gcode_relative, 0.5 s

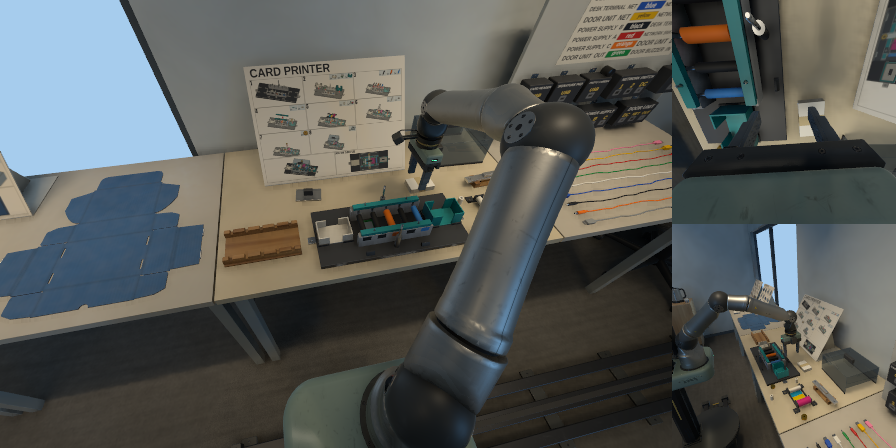R 602 -235 98, 0 1 -100, 100 3 0, 68. Base. Head -11 50. Camera 8 135 672, 62 -13 -77, -20 -98 0

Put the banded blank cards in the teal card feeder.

G91 G1 X51.7 Y-47.2 Z-41.1 A-0.3 B0.0 C0.4 S67.9
